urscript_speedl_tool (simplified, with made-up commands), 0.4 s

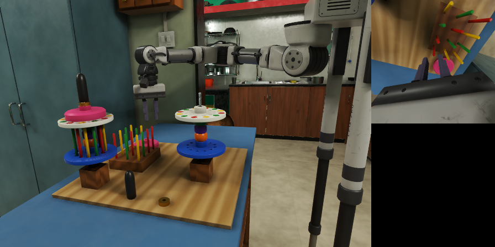R -136 196 875, 1 100 0, -98 1 -20, 24. Base. Camera 1172, -1 25 97, 100 4 0

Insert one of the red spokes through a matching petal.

speedl(in_tool([-0.006, 0.003, 0.021, 0.00, 0.00, 0.00]), a=5)
rq_move(199)
set_base([0.000, 0.000, 0.000])
